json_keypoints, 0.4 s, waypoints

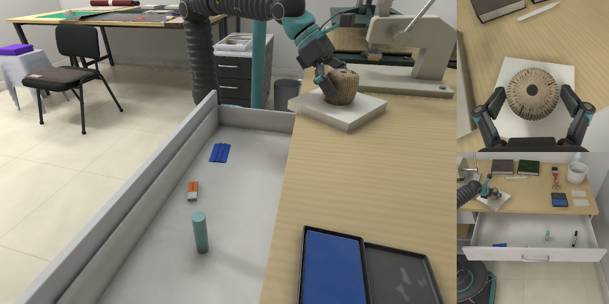R 298 431 207, 28 65 -71, 92 -39 0, 96. Camera 950 350 443, -78 -25 -57, -29 96 -2
{"arm": {"points": [265.1, 353.4, 291.8, 245.1, 453.9, 206.6, 351.6, 408.5, 206.7]}}

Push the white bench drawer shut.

{"arm": {"points": [252.5, 309.0, 332.6, 232.4, 409.4, 247.4, 338.9, 364.0, 247.5]}}
